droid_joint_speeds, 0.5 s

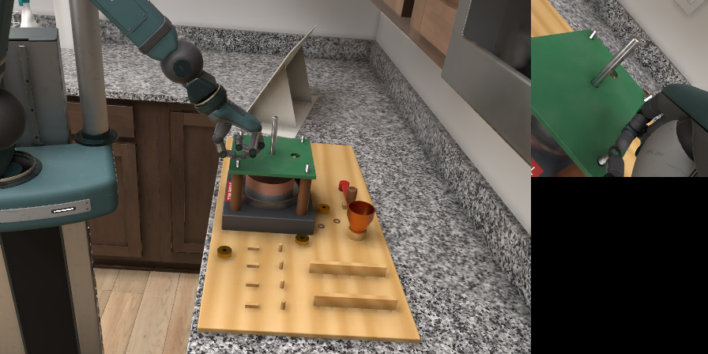R joints -81 3 132 7 0, 114 445 1086, 0 0 -100, 15 99 0, 2, tips 18 34 106, 18 59 108, 7 43 65. Torso joints 700. Base. Camera 980 180 1556, -82 31 -49, 31 95 8

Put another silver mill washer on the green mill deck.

[0.00, 0.02, 0.01, -0.03, 0.00, 1.00, 0.000, 0.000, 0.000, 0.000, 0.000, 0.000, 0.000, 0.000, 0.000, 0.000, 0.000, 0.000, 0.000]
